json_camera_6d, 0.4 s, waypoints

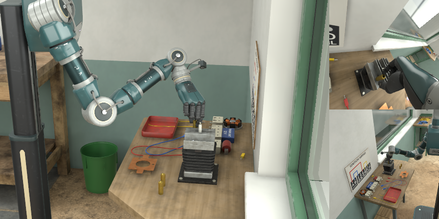R 103 41 1705, 0 93 36, 51 31 -80, 9, tips 15 30 124, 16 64 125, 7 43 73, -10 40 66, -22 39 60. Base. Camera 829, 0 -93 -36
{"arm": {"position": [0.103, 0.041, 1.705], "rotation": [0.860, -0.181, 0.477, 0.510, 0.309, -0.803], "gripper": 0.009, "thumb": [0.015, 0.030, 0.124], "index": [0.016, 0.064, 0.125], "middle": [0.007, 0.043, 0.073], "ring": [-0.010, 0.040, 0.066], "little": [-0.022, 0.039, 0.060]}, "base": [0.000, 0.000, 0.000]}

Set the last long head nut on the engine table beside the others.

{"arm": {"position": [0.103, 0.041, 1.705], "rotation": [0.854, -0.183, 0.487, 0.520, 0.306, -0.797], "gripper": 0.005, "thumb": [0.015, 0.034, 0.124], "index": [0.016, 0.060, 0.125], "middle": [0.007, 0.043, 0.074], "ring": [-0.010, 0.040, 0.066], "little": [-0.021, 0.039, 0.060]}, "base": [0.000, 0.000, 0.000]}
